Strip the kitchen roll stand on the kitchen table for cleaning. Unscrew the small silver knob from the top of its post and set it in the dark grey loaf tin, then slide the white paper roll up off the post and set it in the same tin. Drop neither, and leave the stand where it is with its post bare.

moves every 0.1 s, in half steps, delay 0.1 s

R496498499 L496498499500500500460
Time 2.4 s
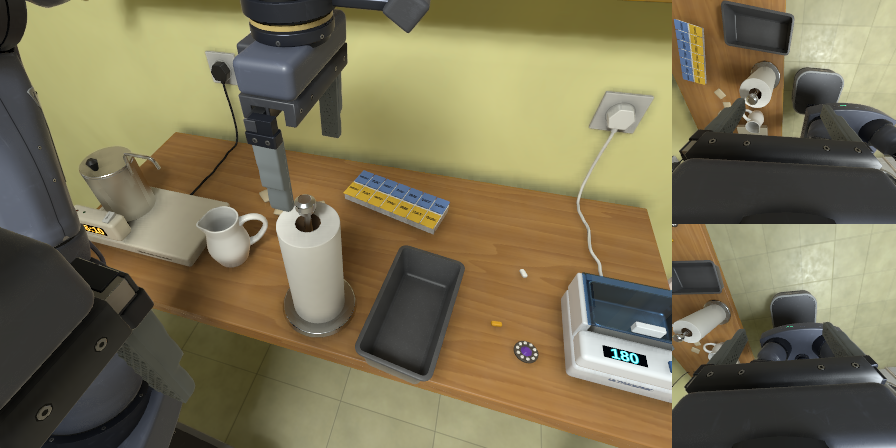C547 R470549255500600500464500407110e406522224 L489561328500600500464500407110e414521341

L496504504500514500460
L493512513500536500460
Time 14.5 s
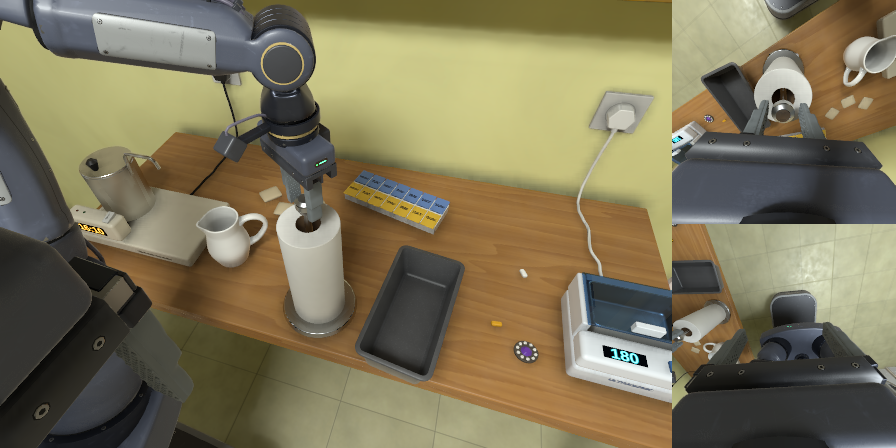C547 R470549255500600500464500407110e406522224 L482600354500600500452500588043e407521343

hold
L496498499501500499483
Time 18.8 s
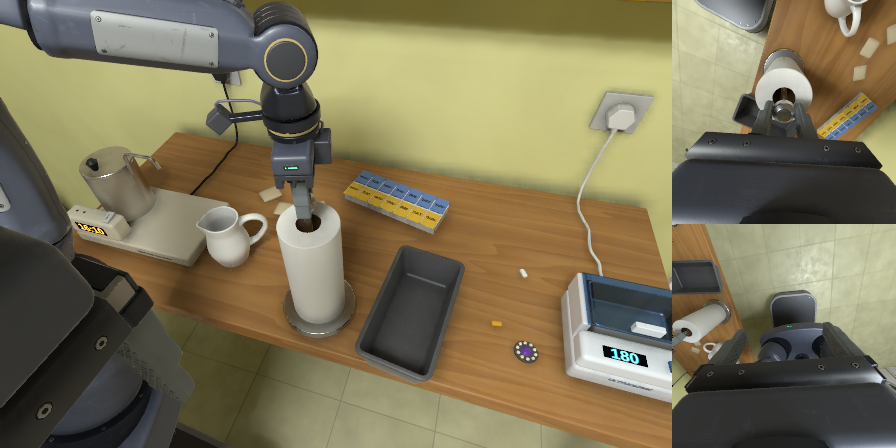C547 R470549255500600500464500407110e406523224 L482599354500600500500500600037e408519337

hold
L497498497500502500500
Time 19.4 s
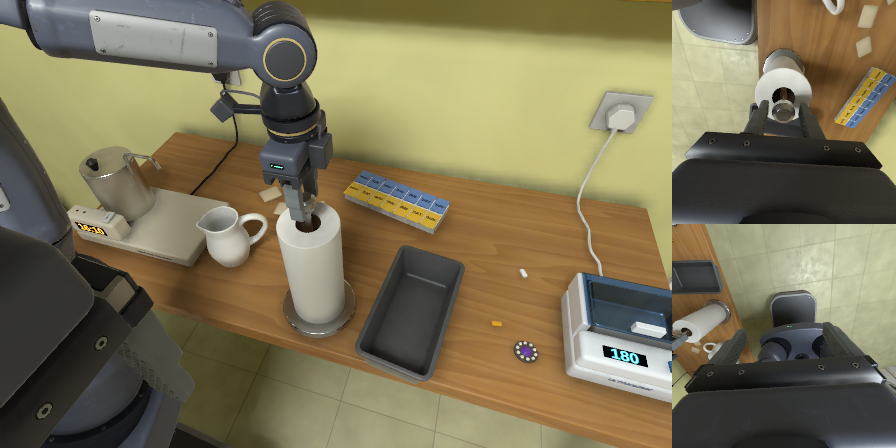C547 R470549255500600500464500407110e406523224 L482599354500600500557500582043e408519337

L497498497500610500500
L499500499500608500500
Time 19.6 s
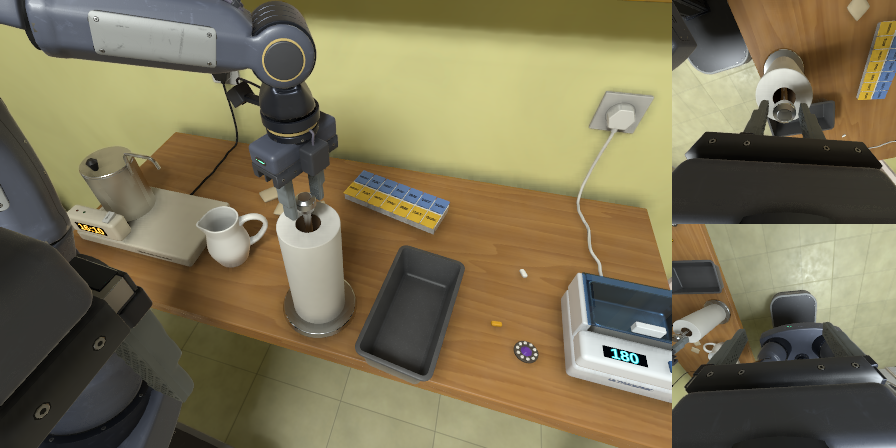C547 R470549255500600500464500407110e406523224 L482599353500600500580500560043e408520337

L497500500500572500500
L496498499500528500500
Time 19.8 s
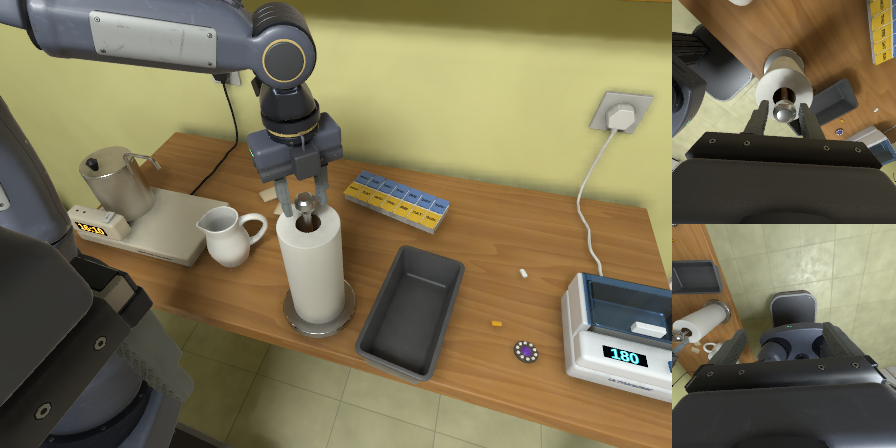C547 R470549255500600500464500407110e406523224 L482599354500600500594500533043e408520338

hold
L497498497500500500483
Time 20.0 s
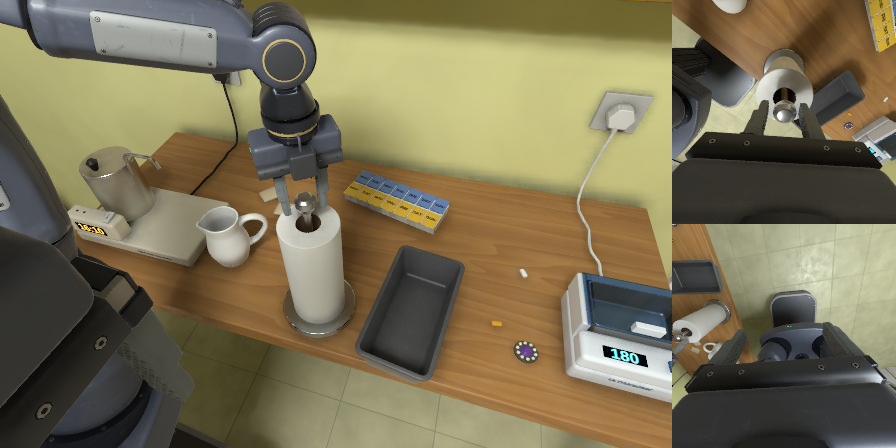C547 R470549255500600500464500407110e406523224 L482599354500600500595500531043e407520338

L499498499
hold
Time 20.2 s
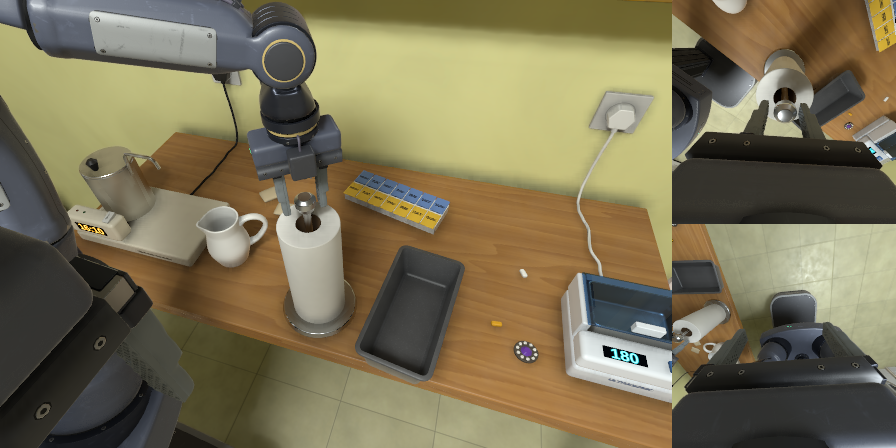C547 R470549255500600500464500407110e406523224 L482599354500600500595500531031e408520338

hold
L496498499500496500493
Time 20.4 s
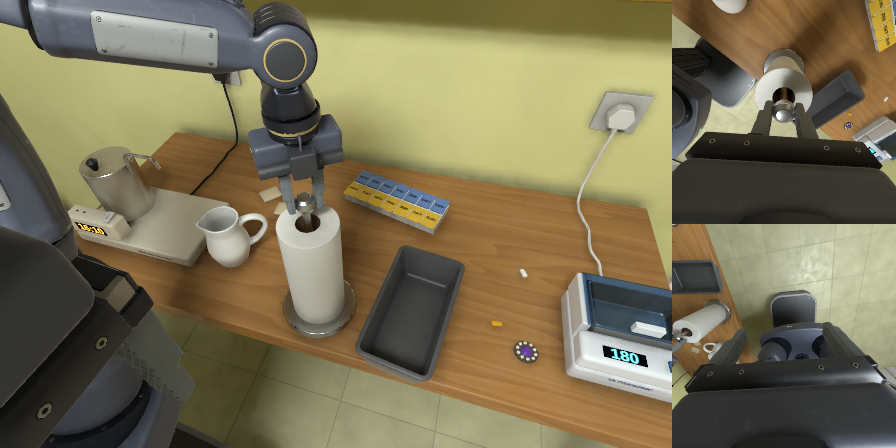C547 R470549255500600500464500407110e406523224 L482599354500600500595500531030e408520338

L496498499500462500500
L496496499500418500500
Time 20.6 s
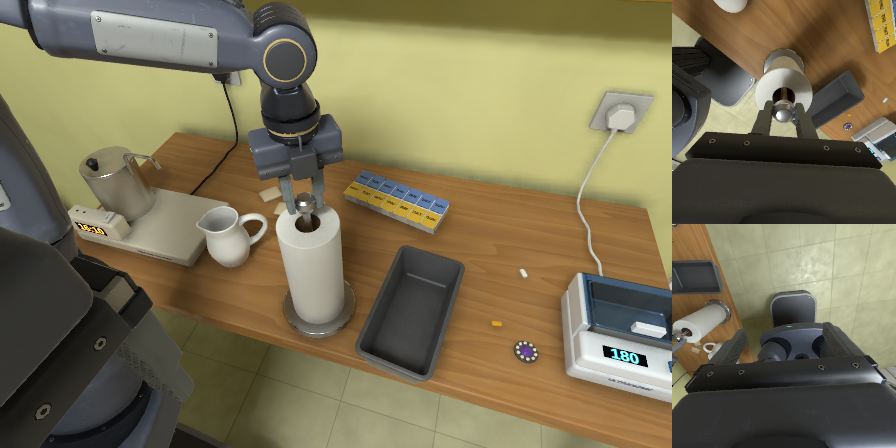C547 R470549255500600500464500407110e406522224 L482599354500600500587500549030e408520338

L496496499500396500500
L497496497500390500500
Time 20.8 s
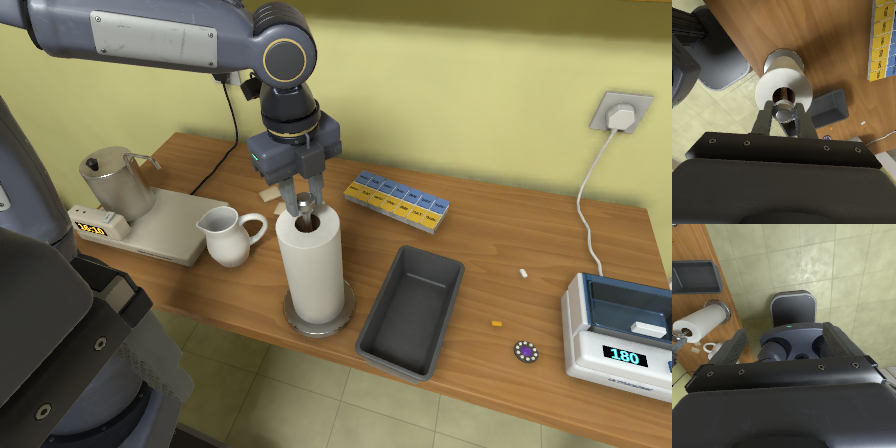C547 R470549255500600500464500407110e406522224 L482599354500600500567500574030e408520337

L497496497500392500500
L499494499500396500500
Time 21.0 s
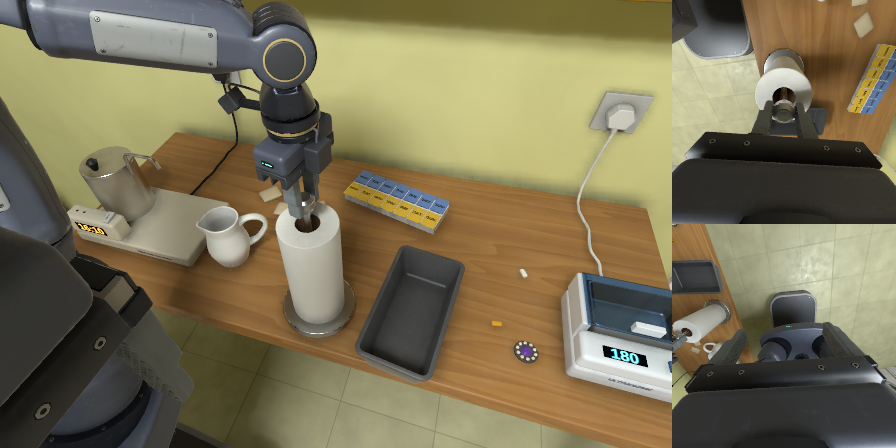C547 R470549255500600500464500407110e406522224 L482599354500600500532500595030e408519337

L499494499500428500500
L499494499500470500500
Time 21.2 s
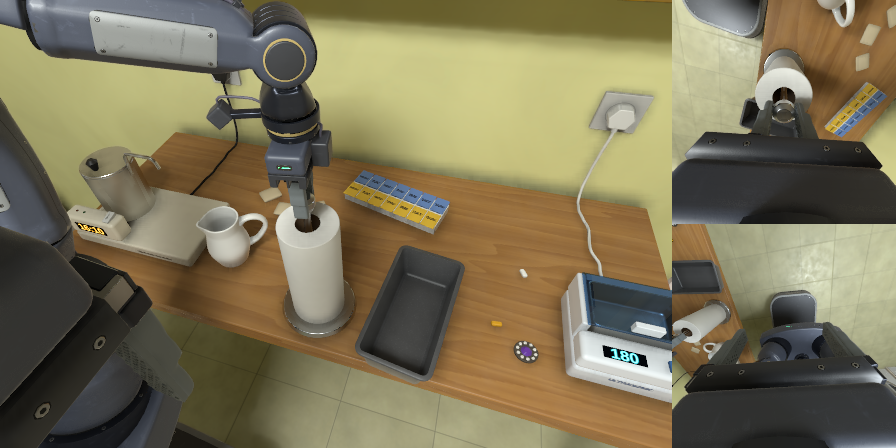C547 R470549255500600500464500407110e406522224 L482599353500600500503500600030e408519337

hold
hold
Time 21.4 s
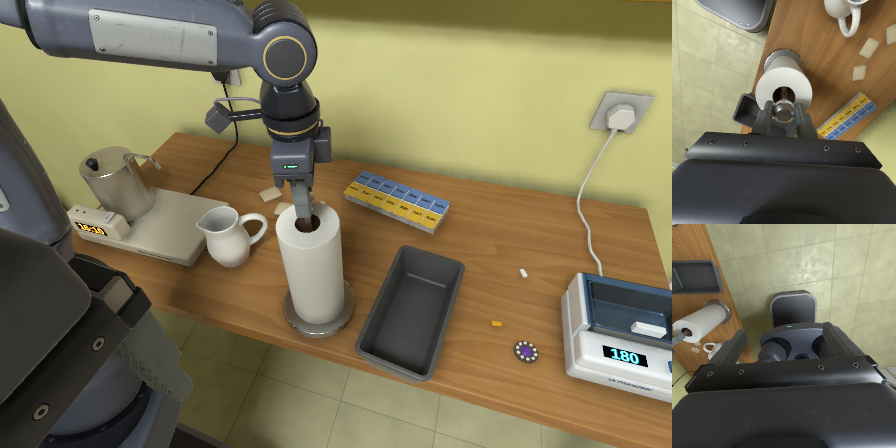C547 R470549255500600500464500407110e406522224 L482599353500600500500500600030e408519337

L497484500500506500500
L504470498500514500500
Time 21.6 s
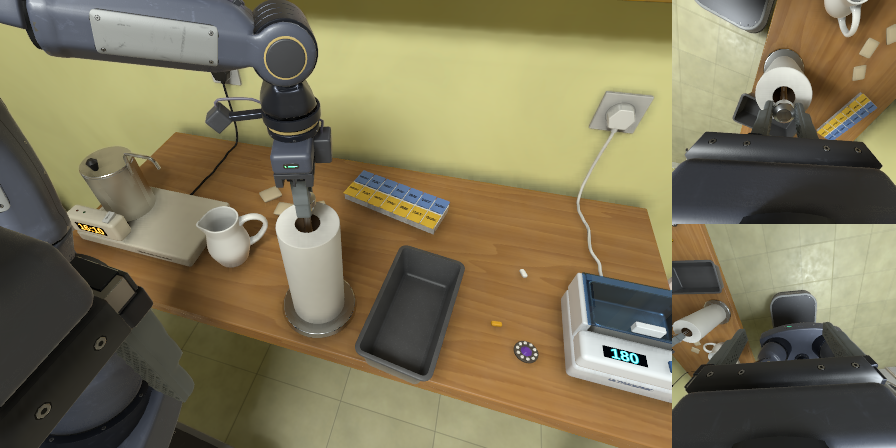C547 R470549255500600500464500407110e406523224 L482598354500600500502500600030e408519337

L538472500501526499500
L575484501501538499500
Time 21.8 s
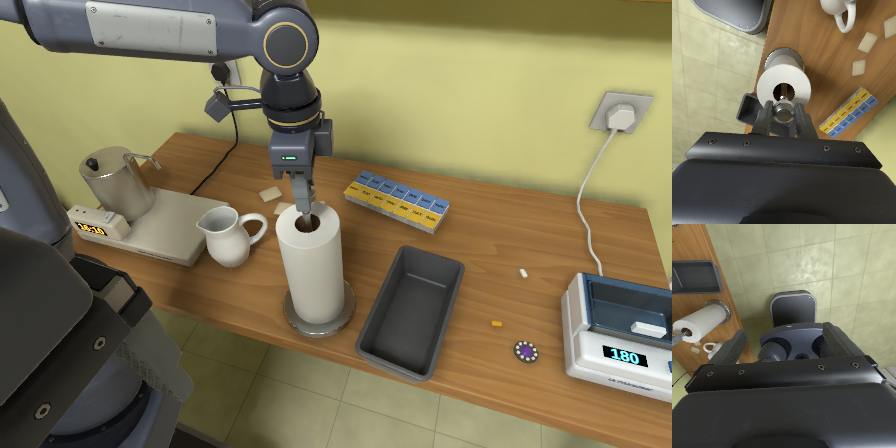C547 R470549255500600500464500407110e406523224 L488594354500600500515500599030e410520337

L593506502500544500500
L595526501500544500500
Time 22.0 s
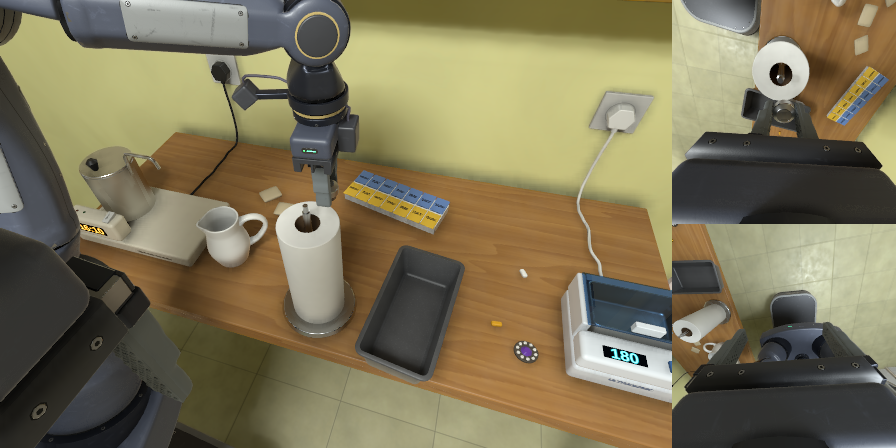C547 R470549255500600500464500407110e406522224 L496595354500600500527500596030e420521339

L586548501501544499500
L574564500501544499500
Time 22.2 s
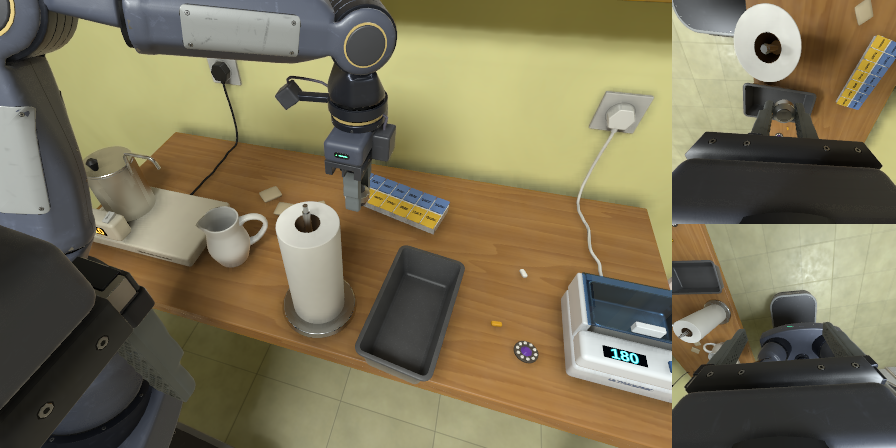C547 R470549255500600500464500407110e406522224 L508602354499600500547500588030e431524341

L564578502500546497500
L555586502500546497500
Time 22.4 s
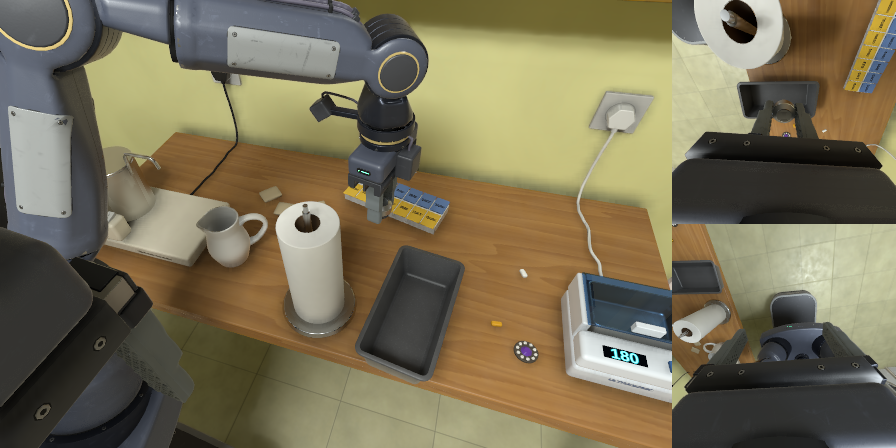C547 R470549255500600500464500407110e406522224 L514609354500600500558500581030e439527342

L551588501500544500500
L551588501500544500500e569548520
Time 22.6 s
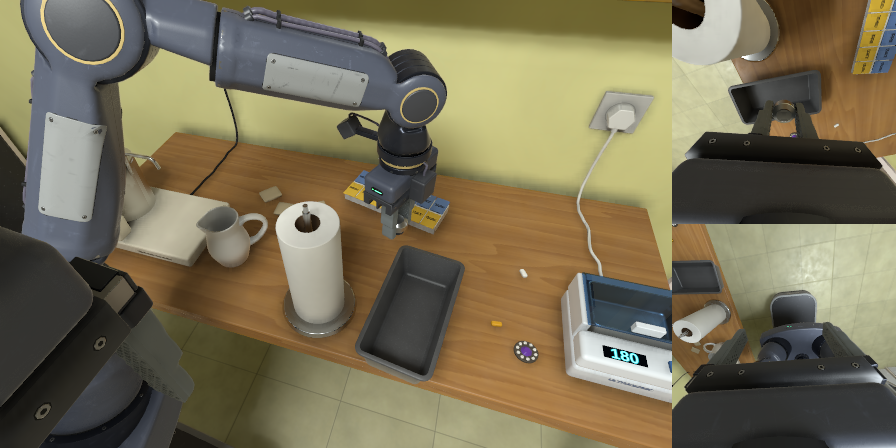C547 R470549255500600500464500407110e406522224 L519618355499600500571500570030e447532343

L548588501500542497500
L543590501500542497500
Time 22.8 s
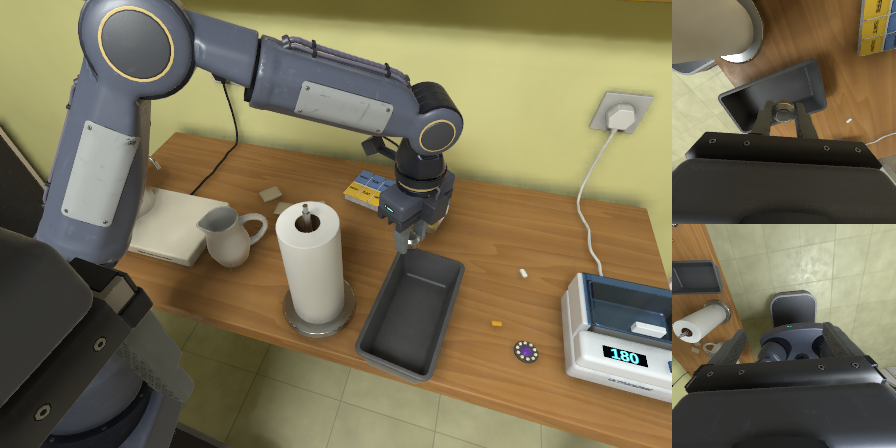C547 R470549255500600500464500407110e406522224 L526631355500600500584500554030e454537346

L531582499501538499500
L520568499501532499500
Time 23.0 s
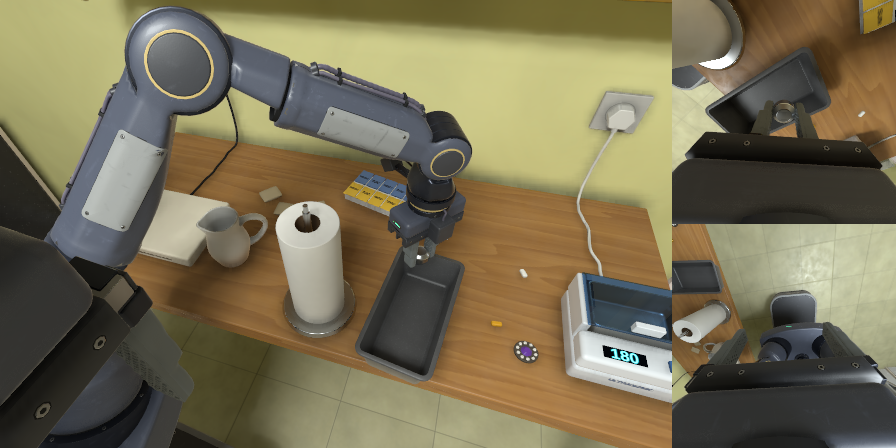C547 R470549255500600500464500407110e406522224 L529638355500600500589500545030e460542347

L508544500501522499500
L500526500500512500500
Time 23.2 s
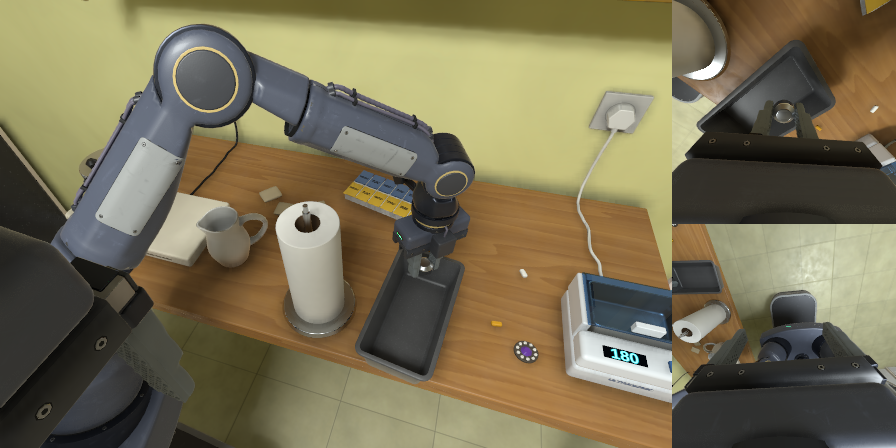C547 R470549255500600500464500407110e406522224 L531644355500600500593500536030e463545348

L497510500500506500500
hold
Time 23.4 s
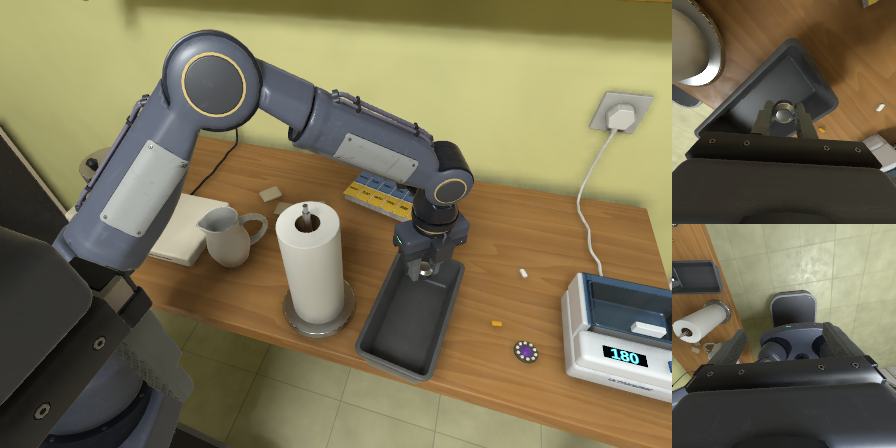C547 R470549255500600500464500407110e406522224 L531646355500600500594500534030e463546348

hold
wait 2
L500512497
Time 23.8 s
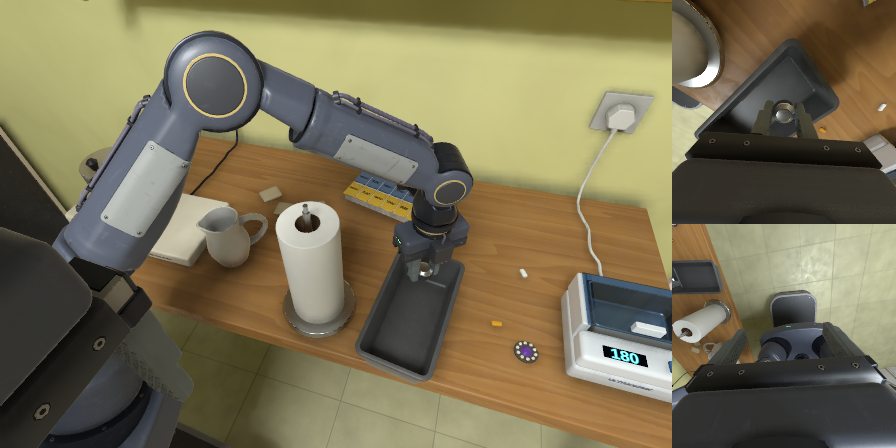C547 R470549255500600500464500407110e406522224 L531646355500600500594500534030e463546348

L501532496
L500558497
